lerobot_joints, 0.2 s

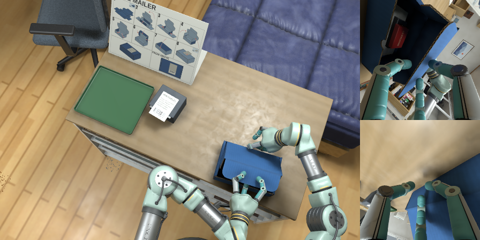R joints 79 21 -74 50 -113 93 -5, 666 -115 803, 6 42 -90, -99 -4 -9, 27, tips 0 -20 147, 17 10 147, -19 15 148. L joints 85 2 -98 124 73 -139 38, 493 -89 913, 89 -16 -43, 37 82 44, 42, tips 0 28 147, 24 -14 146, -27 -17 146. Torso joints 249. Base. Camera 267 112 2052, 33 7 -94, 19 -98 0
{"right_j1.pos": 79.2, "right_j2.pos": 20.6, "right_j3.pos": -74.2, "right_j4.pos": 50.2, "right_j5.pos": -112.5, "right_j6.pos": 92.6, "right_j7.pos": -5.3, "right_grip.pos": 19, "right_thumb_x.pos": 0.0, "right_thumb_y.pos": -20.3, "right_thumb_z.pos": 146.6, "right_index_x.pos": 17.4, "right_index_y.pos": 10.2, "right_index_z.pos": 146.8, "right_middle_x.pos": -18.8, "right_middle_y.pos": 14.9, "right_middle_z.pos": 147.8, "left_j1.pos": 85.3, "left_j2.pos": 1.9, "left_j3.pos": -97.6, "left_j4.pos": 124.2, "left_j5.pos": 73.5, "left_j6.pos": -139.0, "left_j7.pos": 37.7, "left_grip.pos": 30, "left_thumb_x.pos": 0.0, "left_thumb_y.pos": 27.9, "left_thumb_z.pos": 146.8, "left_index_x.pos": 23.8, "left_index_y.pos": -14.0, "left_index_z.pos": 146.4, "left_middle_x.pos": -26.8, "left_middle_y.pos": -16.6, "left_middle_z.pos": 146.3, "t1.pos": 248.9, "forward.pos": 0.0, "left.pos": 0.0, "turn_left.pos": 0.0}

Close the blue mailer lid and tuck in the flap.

{"right_j1.pos": 79.0, "right_j2.pos": 20.7, "right_j3.pos": -74.3, "right_j4.pos": 50.6, "right_j5.pos": -112.7, "right_j6.pos": 92.4, "right_j7.pos": -5.1, "right_grip.pos": 19, "right_thumb_x.pos": 0.0, "right_thumb_y.pos": -20.0, "right_thumb_z.pos": 145.9, "right_index_x.pos": 17.6, "right_index_y.pos": 10.3, "right_index_z.pos": 146.8, "right_middle_x.pos": -18.3, "right_middle_y.pos": 15.4, "right_middle_z.pos": 147.8, "left_j1.pos": 88.9, "left_j2.pos": 2.6, "left_j3.pos": -90.5, "left_j4.pos": 121.1, "left_j5.pos": 85.4, "left_j6.pos": -131.8, "left_j7.pos": 31.1, "left_grip.pos": 30, "left_thumb_x.pos": 0.0, "left_thumb_y.pos": 30.5, "left_thumb_z.pos": 146.7, "left_index_x.pos": 25.7, "left_index_y.pos": -15.0, "left_index_z.pos": 146.3, "left_middle_x.pos": -26.0, "left_middle_y.pos": -15.6, "left_middle_z.pos": 146.1, "t1.pos": 249.0, "forward.pos": 0.0, "left.pos": -0.2, "turn_left.pos": 0.0}
